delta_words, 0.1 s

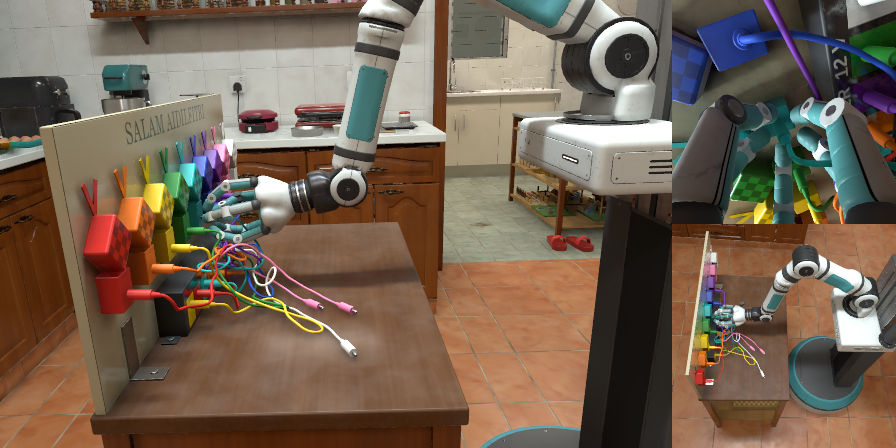R -231 251 910, -98 21 0, 6 30 -95, 29, tips 0 -23 147, 21 -5 146, 13 17 146, -14 19 147, -21 -7 147. Base. Camera 1184, -1 28 96, 100 4 0

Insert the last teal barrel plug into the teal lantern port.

R right 4 up 1 near 1 tipleft 4 open 4t500501500i506496502m503507502r500500500l500500500 B500500500
